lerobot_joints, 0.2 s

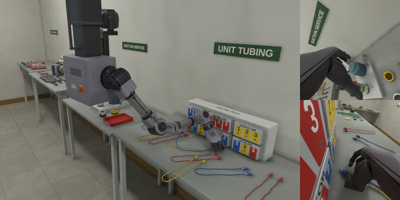R joints 24 23 65 -18 -85 123, 521 -591 18, 38 -15 -91, -53 -84 -8, 8, tips 16 30 109, 22 63 110, 5 43 75, -11 40 66, -27 37 60. L joints -2 81 132 36 -77 46, 469 483 299, 9 34 -94, -98 -12 -14, 96, tips 15 12 123, 26 -105 124, 5 -106 125, -16 -106 122, -40 -102 103. Torso joints 460. Base. Camera -691 -1159 730, 68 66 -31, 70 -71 1
{"right_j1.pos": 24.1, "right_j2.pos": 22.8, "right_j3.pos": 64.6, "right_j4.pos": -17.9, "right_j5.pos": -85.5, "right_j6.pos": 123.0, "right_grip.pos": 9, "right_thumb_x.pos": 15.6, "right_thumb_y.pos": 29.8, "right_thumb_z.pos": 108.6, "right_index_x.pos": 22.3, "right_index_y.pos": 63.1, "right_index_z.pos": 109.6, "right_middle_x.pos": 5.0, "right_middle_y.pos": 43.4, "right_middle_z.pos": 74.5, "right_ring_x.pos": -11.3, "right_ring_y.pos": 39.9, "right_ring_z.pos": 66.5, "right_little_x.pos": -27.0, "right_little_y.pos": 37.4, "right_little_z.pos": 59.7, "left_j1.pos": -1.9, "left_j2.pos": 80.8, "left_j3.pos": 131.5, "left_j4.pos": 36.4, "left_j5.pos": -77.2, "left_j6.pos": 46.5, "left_grip.pos": 100, "left_thumb_x.pos": 15.0, "left_thumb_y.pos": 12.0, "left_thumb_z.pos": 123.1, "left_index_x.pos": 25.9, "left_index_y.pos": -105.4, "left_index_z.pos": 124.4, "left_middle_x.pos": 5.0, "left_middle_y.pos": -106.2, "left_middle_z.pos": 125.3, "left_ring_x.pos": -16.1, "left_ring_y.pos": -106.3, "left_ring_z.pos": 121.7, "left_little_x.pos": -39.7, "left_little_y.pos": -102.0, "left_little_z.pos": 103.2, "t1.pos": 460.3, "forward.pos": 0.0, "left.pos": 0.0, "turn_left.pos": 0.0}

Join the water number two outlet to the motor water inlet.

{"right_j1.pos": 24.3, "right_j2.pos": 22.5, "right_j3.pos": 64.1, "right_j4.pos": -18.6, "right_j5.pos": -85.1, "right_j6.pos": 123.2, "right_grip.pos": 9, "right_thumb_x.pos": 15.6, "right_thumb_y.pos": 29.9, "right_thumb_z.pos": 108.6, "right_index_x.pos": 22.2, "right_index_y.pos": 63.1, "right_index_z.pos": 109.7, "right_middle_x.pos": 5.0, "right_middle_y.pos": 44.1, "right_middle_z.pos": 74.2, "right_ring_x.pos": -11.5, "right_ring_y.pos": 40.2, "right_ring_z.pos": 67.0, "right_little_x.pos": -27.4, "right_little_y.pos": 37.9, "right_little_z.pos": 59.3, "left_j1.pos": -1.7, "left_j2.pos": 80.5, "left_j3.pos": 131.5, "left_j4.pos": 36.3, "left_j5.pos": -77.5, "left_j6.pos": 46.2, "left_grip.pos": 100, "left_thumb_x.pos": 15.0, "left_thumb_y.pos": 12.0, "left_thumb_z.pos": 123.1, "left_index_x.pos": 25.9, "left_index_y.pos": -105.4, "left_index_z.pos": 124.4, "left_middle_x.pos": 5.0, "left_middle_y.pos": -106.2, "left_middle_z.pos": 125.3, "left_ring_x.pos": -16.1, "left_ring_y.pos": -106.3, "left_ring_z.pos": 121.7, "left_little_x.pos": -39.7, "left_little_y.pos": -102.0, "left_little_z.pos": 103.2, "t1.pos": 460.3, "forward.pos": 0.0, "left.pos": 0.2, "turn_left.pos": 0.0}
